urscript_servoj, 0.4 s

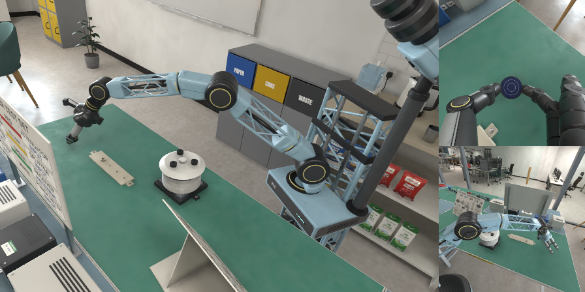R joints 26 51 -6 53 9 43 79, 963 -481 56, 49 -23 -84, -38 -92 3, 40, tips 0 -34 175, 30 107 171, 0 30 177, -30 110 168. Torso joints 291. Base. Camera 904 725 826, -39 -72 -57, -91 40 12
servoj([0.4550, 0.8938, -0.1008, 0.9259, 0.1641, 0.7573, 1.3724])
rq_move(188)
set_thumb([0.000, -0.034, 0.175])
set_index([0.030, 0.107, 0.171])
set_middle([0.000, 0.030, 0.177])
set_ring([-0.030, 0.110, 0.168])
set_torso([0.291])
set_base([0.000, 0.000, 0.0000])

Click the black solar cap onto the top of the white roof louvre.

servoj([0.4729, 0.7271, -0.0444, 1.0906, 0.1944, 0.8917, 1.0596])
rq_move(214)
set_thumb([0.000, -0.018, 0.171])
set_index([0.030, 0.107, 0.170])
set_middle([0.000, 0.009, 0.171])
set_ring([-0.030, 0.099, 0.175])
set_base([0.000, 0.000, 0.0002])
